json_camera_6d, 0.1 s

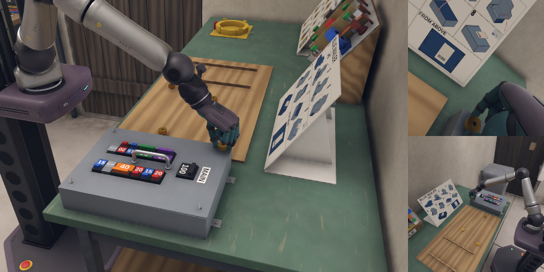R 50 22 1002, -1 83 56, 96 16 -22, 10, tips 14 29 125, 16 64 125, 7 44 69, -10 42 61, -21 41 56. Base. Camera 672, 1 -83 -56
{"arm": {"position": [0.050, 0.022, 1.002], "rotation": [0.268, -0.542, 0.797, 0.963, 0.159, -0.216], "gripper": 0.010, "thumb": [0.014, 0.029, 0.125], "index": [0.016, 0.064, 0.125], "middle": [0.007, 0.044, 0.069], "ring": [-0.010, 0.042, 0.061], "little": [-0.021, 0.041, 0.056]}, "base": [0.000, 0.000, 0.000]}

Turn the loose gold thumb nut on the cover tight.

{"arm": {"position": [0.050, 0.021, 1.002], "rotation": [0.269, -0.541, 0.797, 0.963, 0.160, -0.216], "gripper": 0.015, "thumb": [0.016, 0.025, 0.124], "index": [0.015, 0.069, 0.125], "middle": [0.007, 0.044, 0.069], "ring": [-0.010, 0.042, 0.061], "little": [-0.021, 0.041, 0.056]}, "base": [0.000, 0.000, 0.000]}
